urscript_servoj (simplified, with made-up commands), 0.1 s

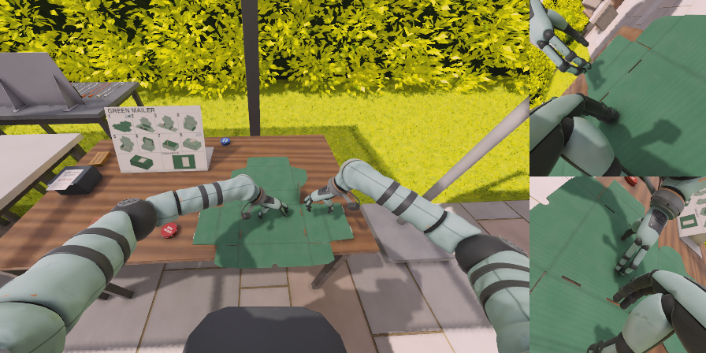R joints 42 49 -42 96 98 -85 -7, 465 -196 75, -6 -20 -98, 31 93 -21, 56, tips 13 5 105, 18 73 105, 3 74 105. L joints 62 25 -73 70 101 -48 -25, 480 -32 13, 1 -3 -100, -13 99 -3, 81, tips 14 9 102, 18 -88 105, 4 -90 105. Torso joints 290. Base. Head 0 42. Camera 113 1 619, 69 0 -73, 0 -100 0
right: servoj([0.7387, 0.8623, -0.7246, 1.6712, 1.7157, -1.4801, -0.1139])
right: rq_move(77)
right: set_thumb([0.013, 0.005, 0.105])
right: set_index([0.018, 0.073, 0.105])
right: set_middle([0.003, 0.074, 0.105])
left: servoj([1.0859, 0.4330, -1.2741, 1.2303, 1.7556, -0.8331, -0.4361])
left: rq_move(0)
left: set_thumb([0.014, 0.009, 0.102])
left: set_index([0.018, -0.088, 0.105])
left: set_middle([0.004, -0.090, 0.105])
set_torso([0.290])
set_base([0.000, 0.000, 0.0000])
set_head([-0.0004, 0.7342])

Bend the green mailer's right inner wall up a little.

right: servoj([0.6767, 0.9029, -0.6517, 1.6725, 1.7758, -1.4219, -0.2274])
right: rq_move(101)
right: set_thumb([0.013, 0.008, 0.105])
right: set_index([0.018, 0.068, 0.105])
right: set_middle([0.003, 0.069, 0.105])
left: servoj([1.0773, 0.4127, -1.2808, 1.1928, 1.7551, -0.8332, -0.4493])
left: rq_move(33)
left: set_thumb([0.016, 0.006, 0.102])
left: set_index([0.018, -0.089, 0.105])
left: set_middle([0.001, -0.087, 0.107])
set_base([0.000, 0.000, -0.0002])
set_head([-0.0024, 0.7335])
